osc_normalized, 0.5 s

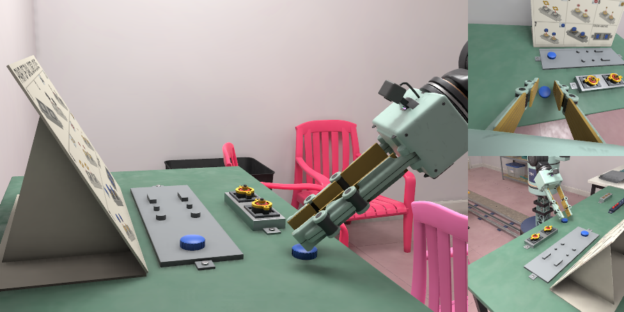R 582 645 46, 19 71 -68, 97 -25 0, 43. Camera -75 957 293, 94 -28 -21, -29 -96 2

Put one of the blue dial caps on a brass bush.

[-0.001, -0.001, -0.082, 0.000, 0.000, 0.000, 0.52]
